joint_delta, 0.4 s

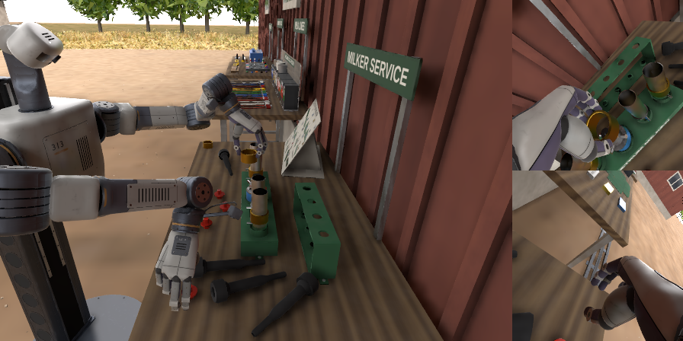R joints 106 28 -117 96 -96 103 -40, 540 -217 100, -11 -2 -99, 19 -98 0, 36, tips 15 21 125, 24 72 126, 6 72 125, -10 40 66, -22 39 59. L joints 76 51 -50 110 61 -97 46, 567 243 253, 0 0 -100, -100 1 0, 47, tips 16 -17 124, 21 -79 126, 4 -79 126, -13 -72 122, -27 -74 109. Torso joints 589. Base. Camera 797 -680 641, -20 88 -43, 97 22 1

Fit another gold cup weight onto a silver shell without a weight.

R500500500501500500501501t500499499i500500500m500500500r500500500l500500500 L534384448407443507518485t501472493i499517497m500512497r500500500l500500500
